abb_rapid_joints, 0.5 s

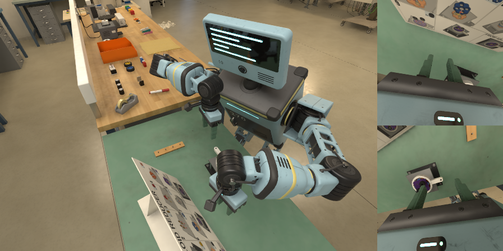R joints 153 19 -88 108 -59 92 115, 380 -27 208, 1 0 -100, -42 -91 -1, 70. L joints 135 34 -84 81 99 -105 -142, 579 212 164, 0 0 -100, -17 -99 0, 34. Torso joints 338. Base. Camera 860 370 809, -50 -54 -68, -70 71 -5
T_ROB_R: MoveAbsJ [153.0,19.3,-88.1,108.2,-58.8,91.9,114.7], vmax, fine, tool0;
T_ROB_R: g_MoveTo 69.5;
T_ROB_L: MoveAbsJ [134.9,34.1,-84.2,80.7,98.8,-104.7,-141.6], vmax, fine, tool0;
T_ROB_L: g_MoveTo 34.5;
Set_torso [338.4];
Set_base [0.0,0.0,0.0];

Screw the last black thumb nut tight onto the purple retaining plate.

T_ROB_R: MoveAbsJ [153.1,24.1,-84.2,109.8,-57.1,97.0,101.6], vmax, fine, tool0;
Set_base [-0.1,0.1,0.0];
